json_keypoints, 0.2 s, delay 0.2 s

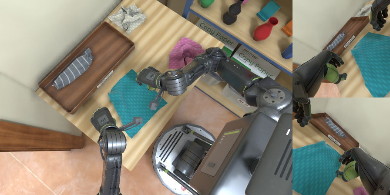R 453 -83 105, 6 0 -100, 100 0 6, 30, tips 15 24 124, 21 70 125, 4 69 125, -13 70 122, -27 72 109. L 486 125 112, 5 -1 -100, -94 34 -5, 30, tips 15 -24 125, 21 -69 126, 4 -70 125, -12 -70 122, -28 -72 109. Base. Camera 297 136 933, 14 -21 -97, -81 -59 1
{"right": {"points": [446.4, -83.5, 224.6, 428.2, -83.2, 103.4, 478.1, -83.3, 106.2], "thumb": [14.5, 24.5, 124.4], "index": [21.0, 69.5, 125.2], "middle": [3.6, 69.3, 125.3], "ring": [-12.7, 69.6, 121.6], "little": [-27.2, 71.8, 109.3]}, "left": {"points": [480.7, 125.4, 231.7, 462.5, 133.2, 110.6, 509.9, 116.0, 113.0], "thumb": [14.7, -24.2, 124.8], "index": [20.9, -69.5, 125.5], "middle": [3.9, -70.0, 125.2], "ring": [-12.2, -70.0, 121.5], "little": [-27.5, -72.4, 109.2]}, "base": [0.0, 0.0, 0.000]}

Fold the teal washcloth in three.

{"right": {"points": [448.5, -84.3, 223.8, 429.8, -84.0, 102.7, 479.8, -84.1, 105.3], "thumb": [14.8, 25.1, 124.5], "index": [21.0, 69.6, 125.2], "middle": [3.7, 68.9, 125.2], "ring": [-12.6, 69.0, 121.6], "little": [-27.3, 71.2, 109.3]}, "left": {"points": [482.8, 124.2, 230.9, 464.5, 132.1, 109.9, 511.5, 115.0, 112.1], "thumb": [14.5, -24.2, 124.8], "index": [20.9, -69.6, 125.5], "middle": [3.8, -69.9, 125.3], "ring": [-12.3, -70.3, 121.6], "little": [-27.4, -72.7, 109.2]}, "base": [-36.6, 4.4, 0.000]}
